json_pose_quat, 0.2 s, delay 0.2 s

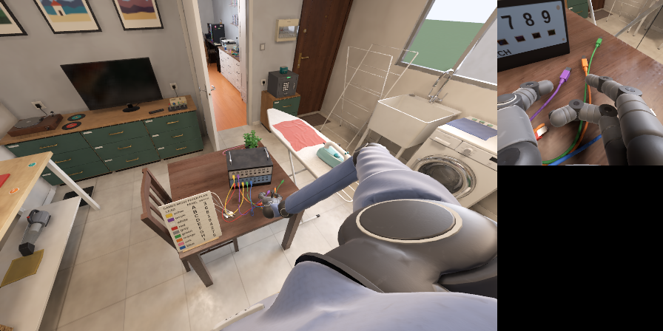R 637 -569 773, 56 -59 -58, -74 -67 -4, 33, tips 0 -59 171, 15 18 178, -15 -25 119. Base. Camera 124 -54 1737, 61 -39 -69, -54 -84 0
{"arm": {"position": [0.637, -0.569, 0.773], "rotation": [0.169, 0.809, -0.370, 0.424], "gripper": 0.033, "thumb": [0.000, -0.059, 0.171], "index": [0.015, 0.018, 0.178], "middle": [-0.015, -0.025, 0.119]}, "base": [0.000, 0.000, 0.000]}

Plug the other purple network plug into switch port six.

{"arm": {"position": [0.641, -0.564, 0.789], "rotation": [0.178, 0.802, -0.386, 0.419], "thumb": [0.000, -0.060, 0.173], "index": [0.015, 0.019, 0.178]}}
